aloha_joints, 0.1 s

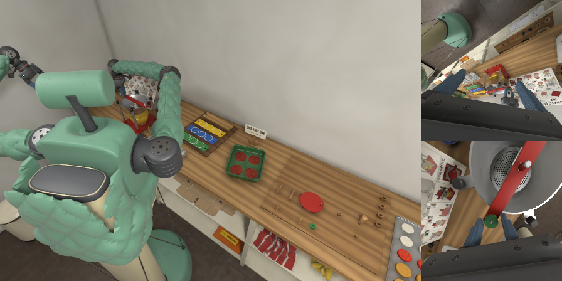R joints 97 -10 -102 61 -78 82 145, 806 350 220, -1 0 -100, -97 -25 1, 38. L joints 111 99 -88 111 117 -98 -55, 519 640 423, 12 -41 -90, 96 29 0, 110. Torso joints 757. Base. Camera -454 -516 1098, 70 13 -70, 17 -99 -1
[1.936, 1.729, -1.543, 1.938, 2.037, -1.712, -0.958, 1.00, 1.685, -0.178, -1.776, 1.068, -1.359, 1.425, 2.539, 0.35, 0.757, 0.000, 0.000, 0.000]

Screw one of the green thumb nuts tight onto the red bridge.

[1.936, 1.729, -1.543, 1.938, 2.038, -1.712, -0.958, 1.00, 1.673, -0.177, -1.755, 1.064, -1.383, 1.443, 2.076, 0.35, 0.757, 0.000, 0.000, 0.000]
